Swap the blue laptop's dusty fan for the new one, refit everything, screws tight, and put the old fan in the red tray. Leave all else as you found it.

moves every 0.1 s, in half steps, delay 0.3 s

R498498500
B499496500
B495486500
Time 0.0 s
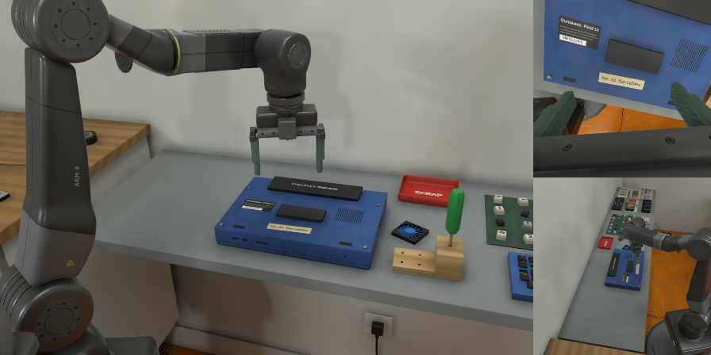C528 R505616469500600500600500499110e429530423

R500500498 B491473500
B487460500
B484451500
B482446500
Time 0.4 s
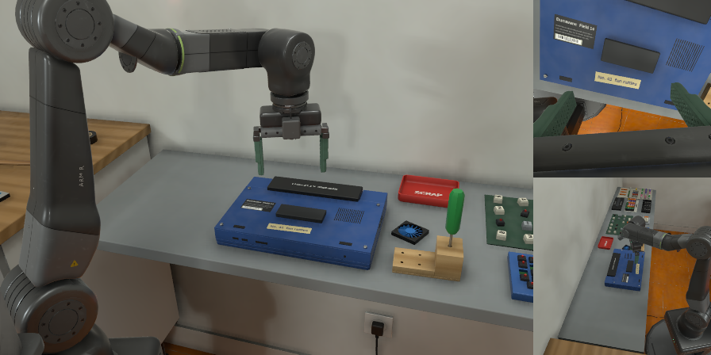C528 R507616469500600500600500499110e431530423

B482445500
B483447500
B484452500
B487460500
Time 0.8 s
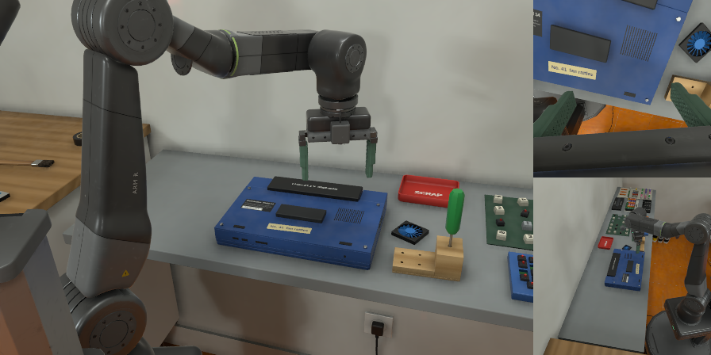C528 R531616460500600500600500499110e452530416

B491472499
B495486499
hold
hold
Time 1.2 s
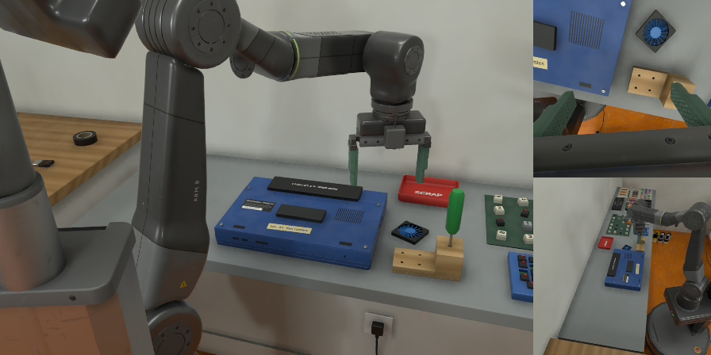C528 R551616453500600500600500499110e473530409

hold
hold
hold
hold
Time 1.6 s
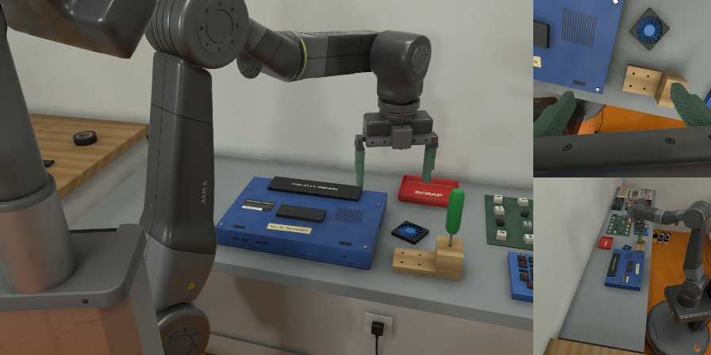C528 R552616453500600500600500499110e476530407

hold
R489500512500518500470
R479502528500538500500
R470502540500552500500
R467504546500562500500
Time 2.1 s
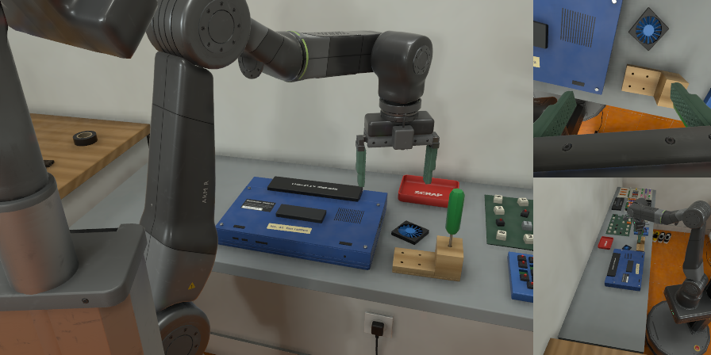C528 R553616453500600500600500499110e477530407

R464504549500568500500
R464504549500570500500
R464504549500568500500
R466504550502568500500
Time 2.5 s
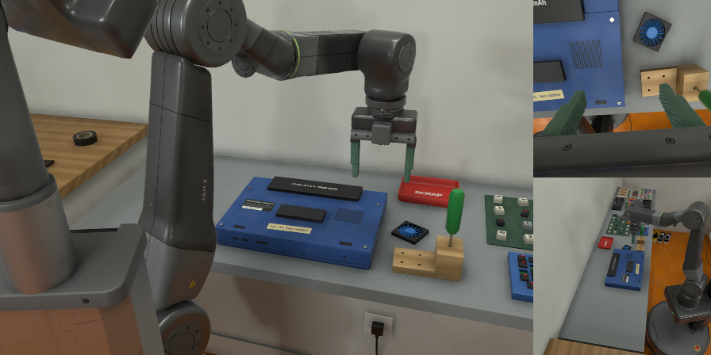C528 R547617461500600500593500462080e475531410

R466504550502570499500
R464504549500570500500
R464504549500568500500
R464504549500568500500
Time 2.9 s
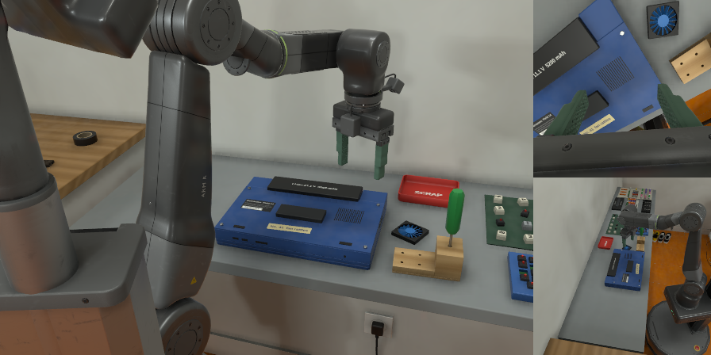C528 R540618472500600500561500421080e474531413

R464502549502568500500
R466502548502566500500
R470504538500556500500
R477502528500542500500
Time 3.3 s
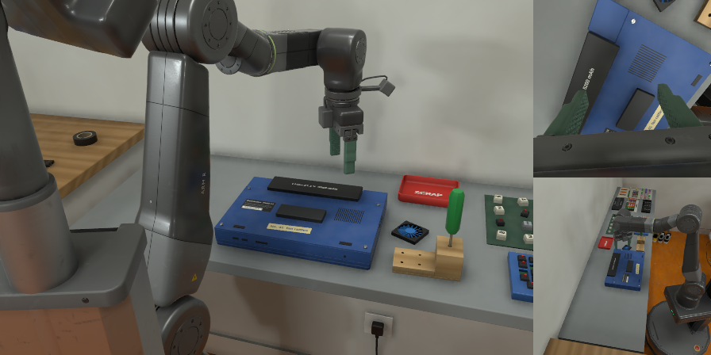C528 R532619483500600499512499401080e472532418

R489500514502522500500
hold
R499498498500500500500
hold
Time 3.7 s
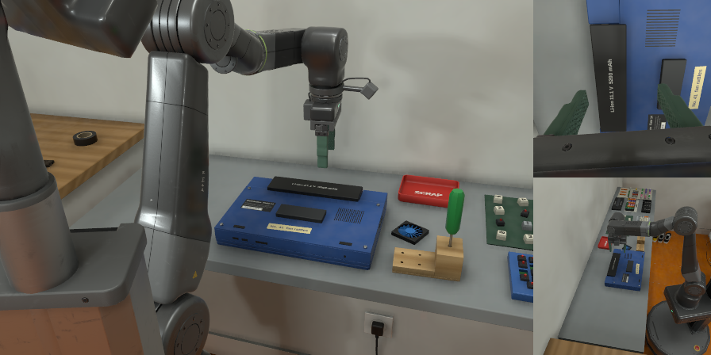C528 R526620492500600499470499405080e471534422

R498500500
R495512503
R489526510
R481544518500502500500
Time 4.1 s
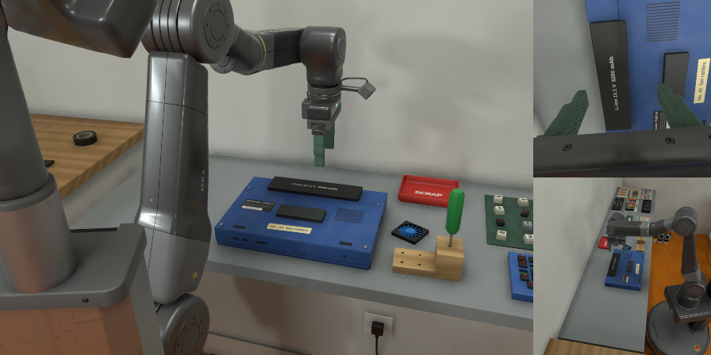C528 R525620492500600500467500405080e471534423

R478556524
R481562520
R487562513
R490550506
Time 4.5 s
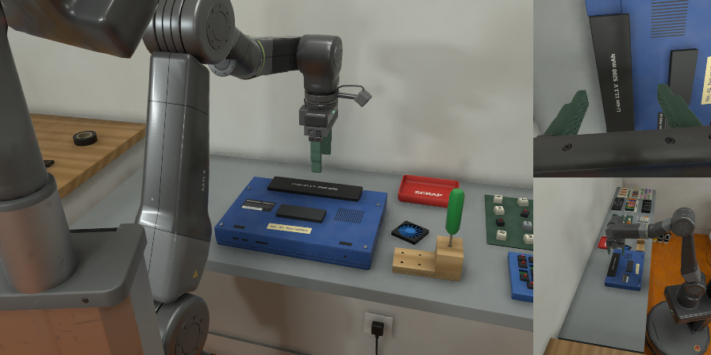C528 R523626495500600500467499406080e472535426

R496534501
R499520498
R499516498
R499514498500502498500
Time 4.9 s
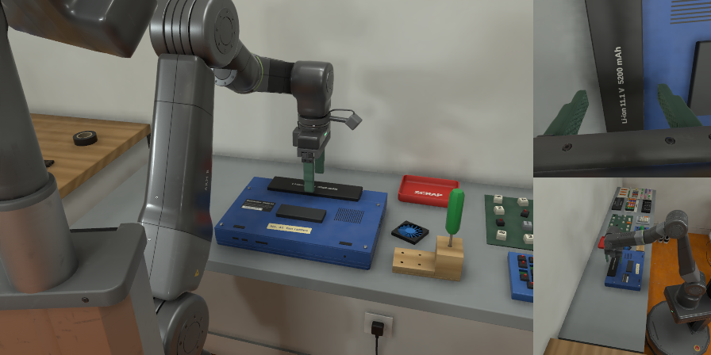C528 R520638498500600499467499406080e473538432

R499512498
hold
hold
R499504498502500500460
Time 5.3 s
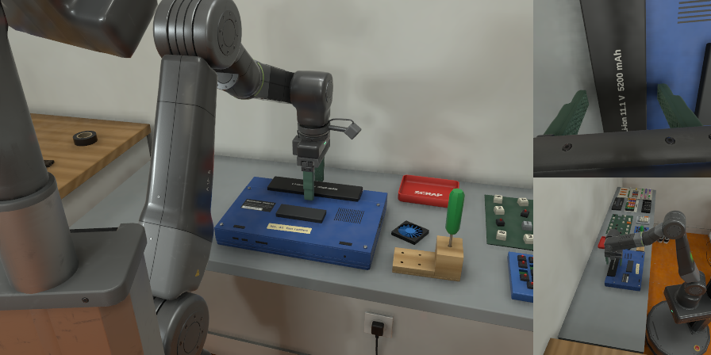C528 R520644498500600500466500406080e473539433

R499504498502500500460
R499504498500500500460
hold
R500502500502500499460
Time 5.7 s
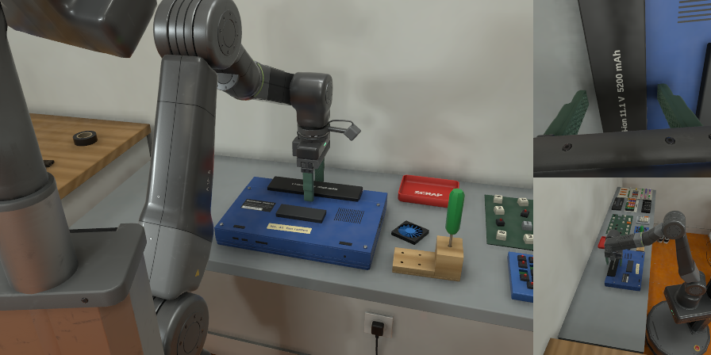C528 R520644498500600500466500406080e474539434

R499504498500500500460
R499504498502500500490
R499504498502500500490
R499502498502500499490
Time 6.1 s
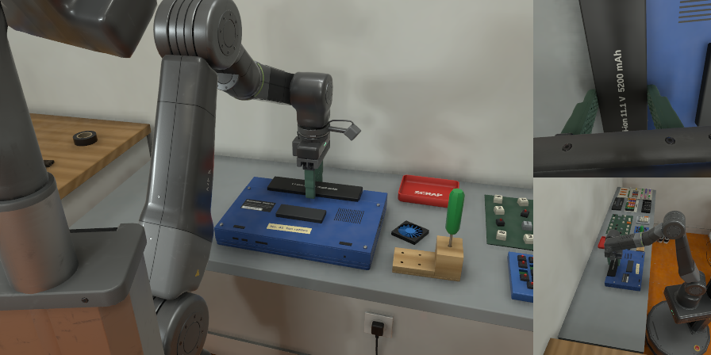C528 R520644499500600499466499406055e474539434

R500500500507500497500
R500500500512500494500
R500500500516500493500
R500500500516500493500
hold
R500500500507500497500
R500494500500500500500
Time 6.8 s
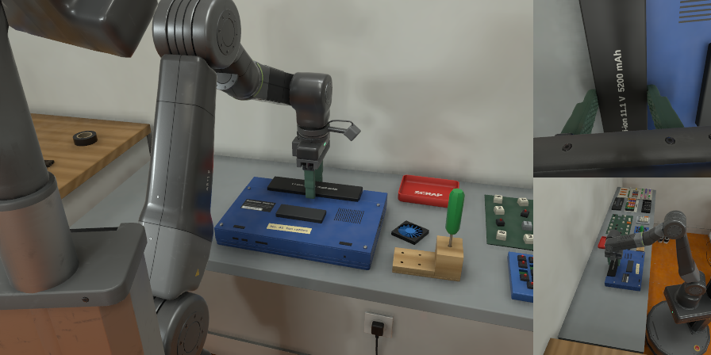C528 R520644498501600502466502406055e473538433

R500490500496500501500
R500488500493500503500
R499490498495500503500
hold
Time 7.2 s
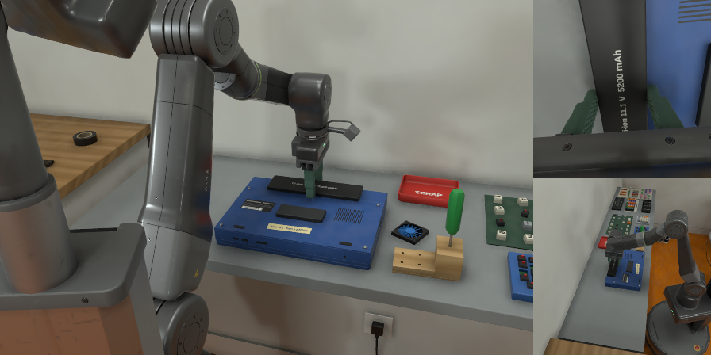C528 R520643498501600503466503406055e473538431

hold
hold
R498478500
R498458500
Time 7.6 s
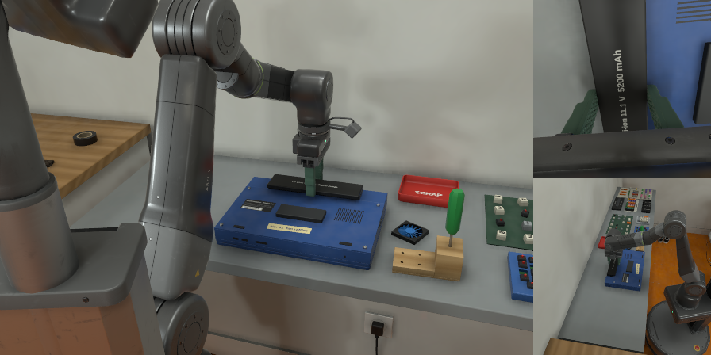C528 R520643498500600500466500406055e473538433

R501434502
R506418510
R520430538
R536456566
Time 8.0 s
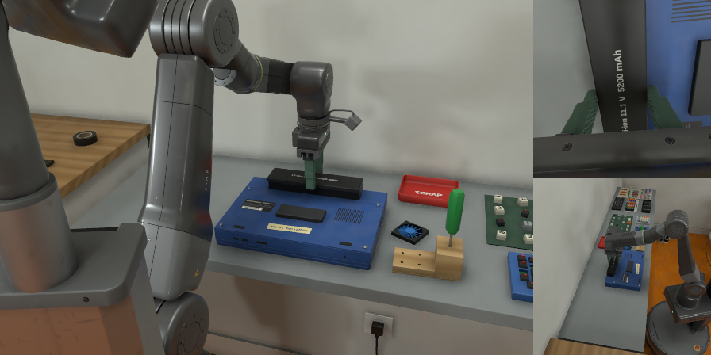C528 R520637499500600500466500406055e472537431

R547484581498500500500
R547504581
R535538562500498498500
R520568538
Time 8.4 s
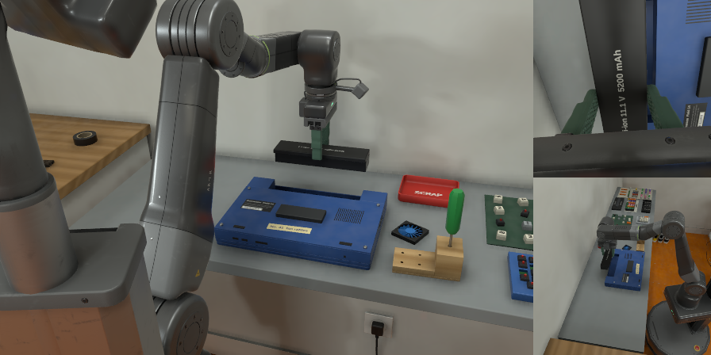C528 R526625509500600500466500406055e474539434

R508582516
R501580504
R497560497
R497538497
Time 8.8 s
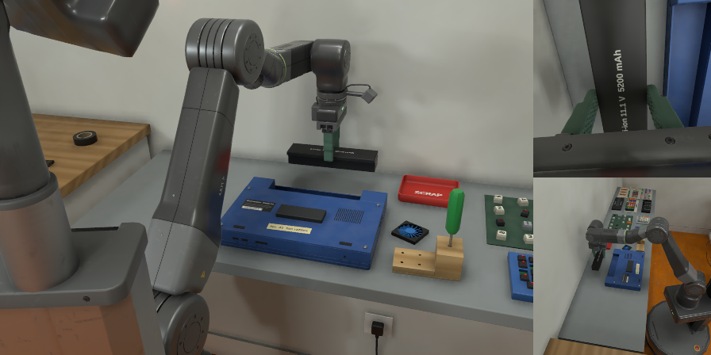C528 R533636522500600499467499406055e481550448

R499514498
R499502498
hold
hold
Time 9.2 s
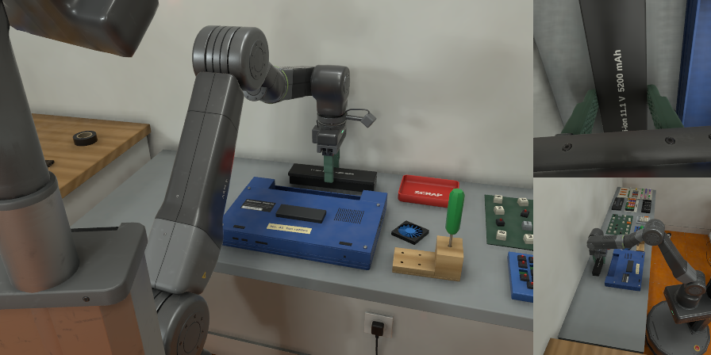C528 R533648522500600499467500406055e483554452

R499502498500500500525
hold
hold
hold
hold
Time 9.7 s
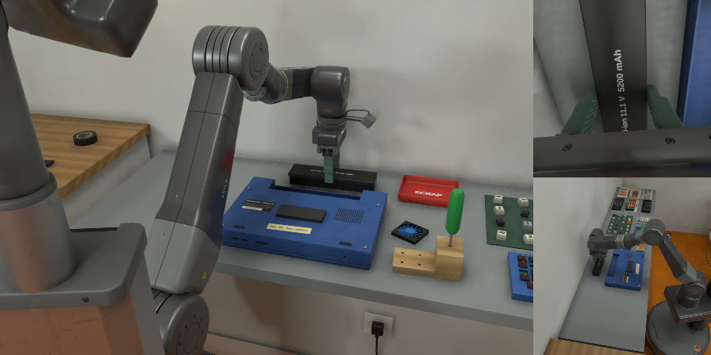C528 R533648522501600500467500406055e483554452

hold
R497488497
R497472497
R499448496
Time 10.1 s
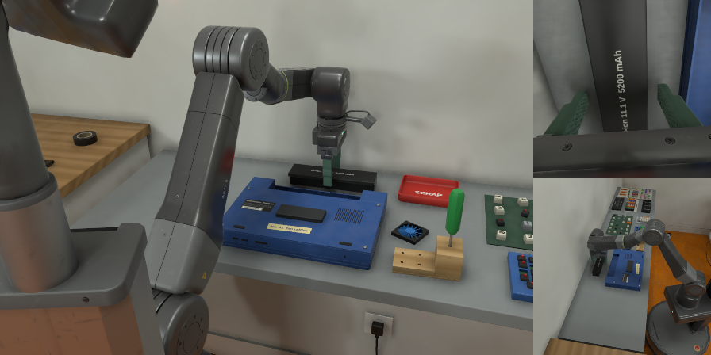C528 R533649522501600500467500406080e483554452

R502424492
R508420473
R521434443
R531452421
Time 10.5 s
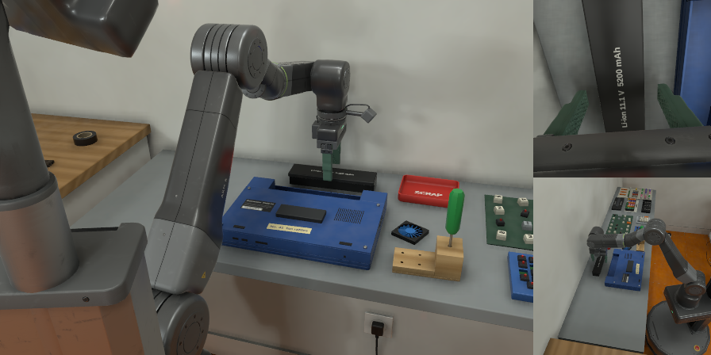C528 R533643522501600500467500406080e482552451

R533466411500498500500
R536474408
R536474406
R536474406498498500500
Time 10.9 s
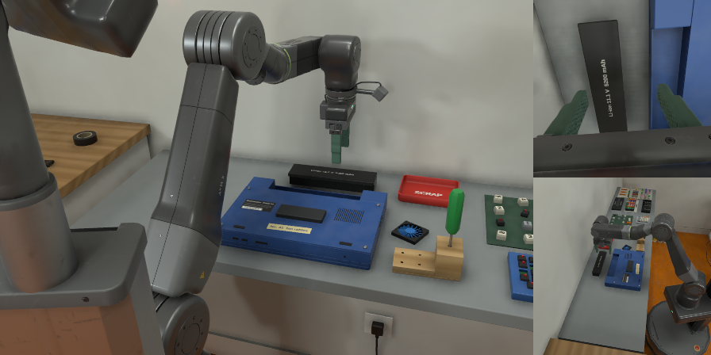C528 R538629511501600500467500406080e482545441

R536474408
R536474408500498500500
R534474405500498500500
R534474405
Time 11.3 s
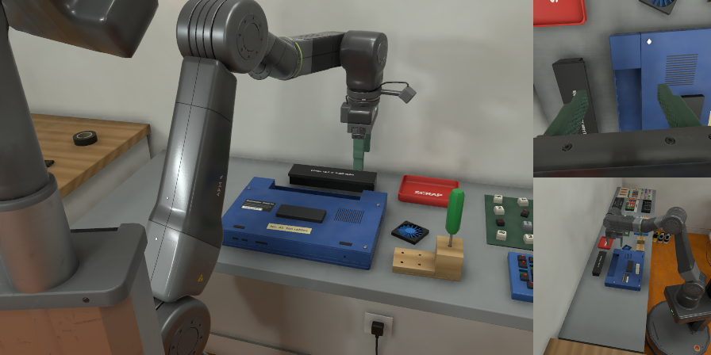C528 R546623491500600500468500405080e482539428

R536474408500498500500
R536476408
R536476408498498500500
R533474411
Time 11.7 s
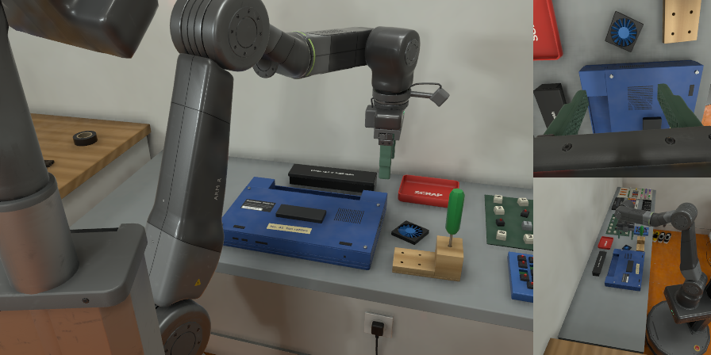C528 R555618470500600500469500405080e483535417

R532476417
R527482430500498500500
R518486451
R509490471
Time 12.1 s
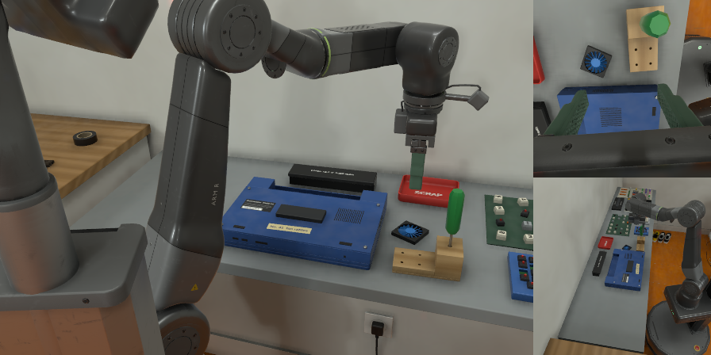C528 R564612450500600500471500404080e483533409

hold
hold
hold
R498500500
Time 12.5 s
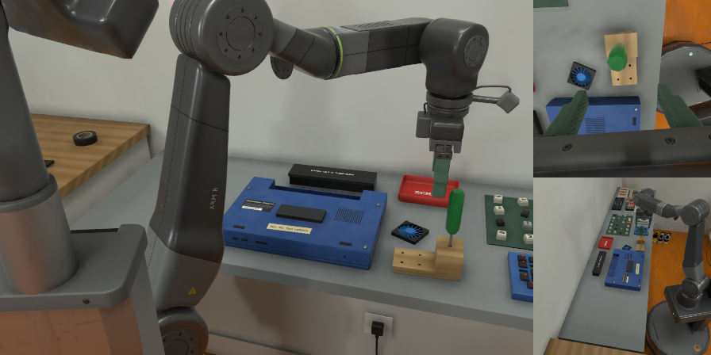C528 R569609439500600500472500404080e484532405

hold
hold
R496498499
hold
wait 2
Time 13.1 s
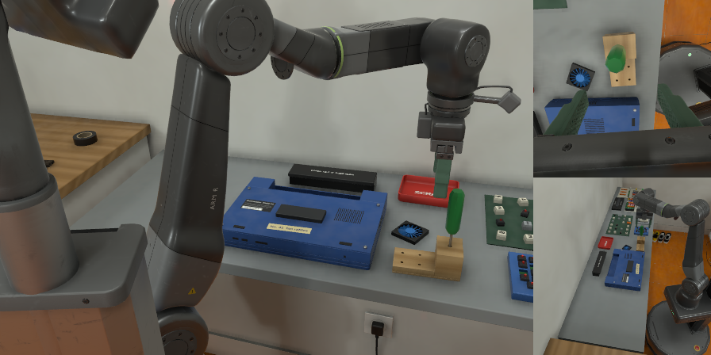C528 R569609438500600500472500404080e484532405

R514500495500502500488
R531502491
R535518490500502500500
R529534492500504500500
R515548495
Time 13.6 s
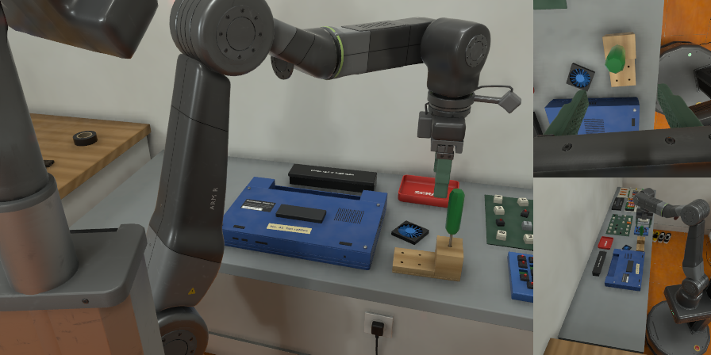C528 R570609438500600500471500404080e485532405

R502558499
R496560499
R498558500
R500548500
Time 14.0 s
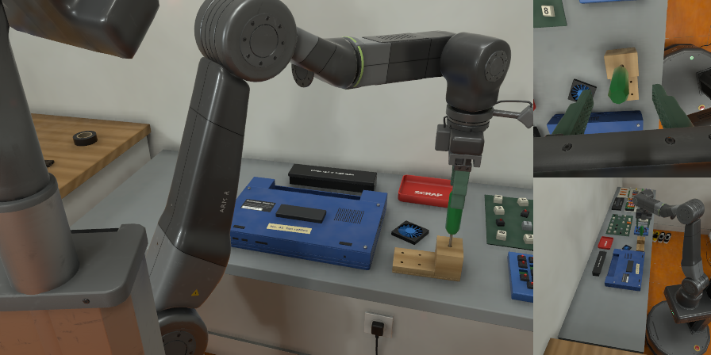C528 R576617436500600500469500405068e491535407

R498534500
R496518499
hold
hold
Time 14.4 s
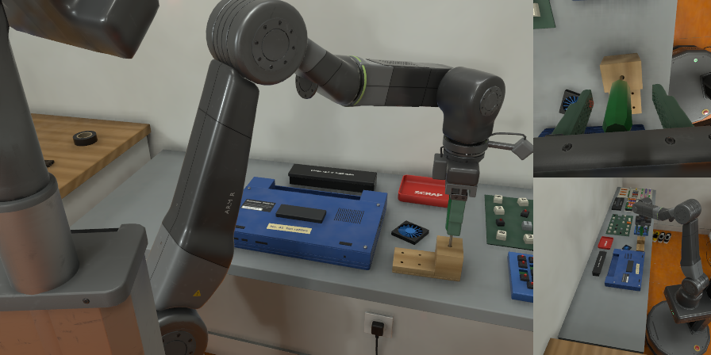C528 R576628436500600500469500405068e494537409

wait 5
R498498500500500500460
R498498500500500500460
R498498500500500498460
hold
R498498500500500500460
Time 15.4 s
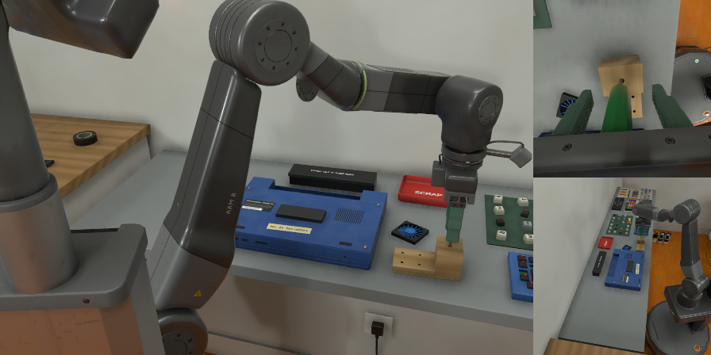C528 R576632436500600500469500405068e495537410

R498500500500500500471
hold
R498498500
hold
